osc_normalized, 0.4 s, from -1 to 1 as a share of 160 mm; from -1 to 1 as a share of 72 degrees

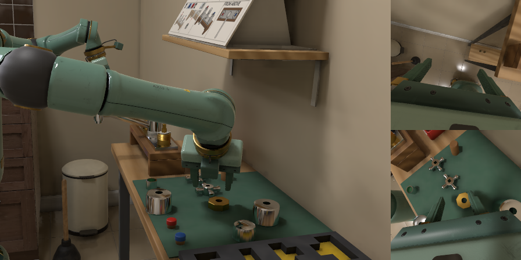R 598 -389 53, 23 53 -82, 90 -43 -2, 56. L 473 308 120, 34 0 -94, 0 -100 0, 110. Base. Camera 298 -1183 385, 30 92 -25, 95 -30 4

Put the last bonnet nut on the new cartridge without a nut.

[0.050, -0.062, -0.011, 0.003, -0.006, 0.027, -0.01, 0.000, 0.000, 0.000, 0.000, 0.000, 0.000, -1.00, 0.000, 0.000, 0.000]
